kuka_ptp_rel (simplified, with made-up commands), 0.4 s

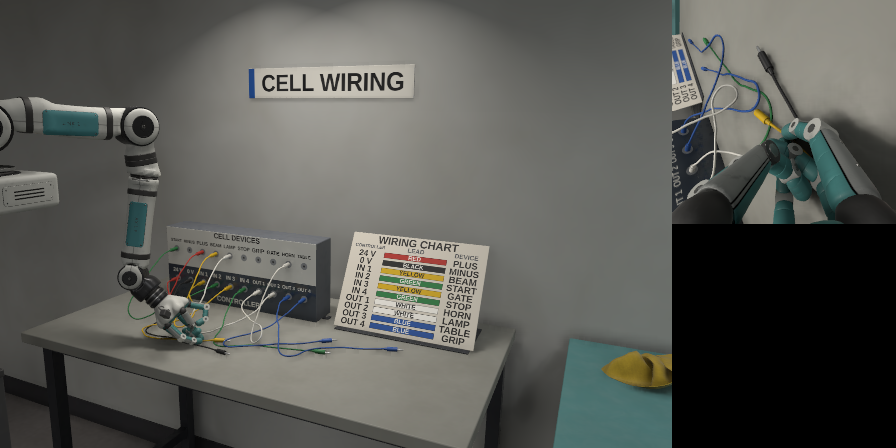R joints 22 84 106 39 -52 -135, 432 -283 13, 28 -65 -71, 31 76 -57, 17, tips 0 28 98, 9 -3 144, -7 -11 122, -5 7 143, -26 -8 109. Torso joints 953. Base. Camera -724 -1243 643, 89 42 -20, 43 -90 1

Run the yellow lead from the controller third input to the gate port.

GRIP(26.5)
SET_index({index_x 6.9, index_y -1.7, index_z 3.2})
SET_ring({ring_x -3.7, ring_y 5.7, ring_z 2.7})
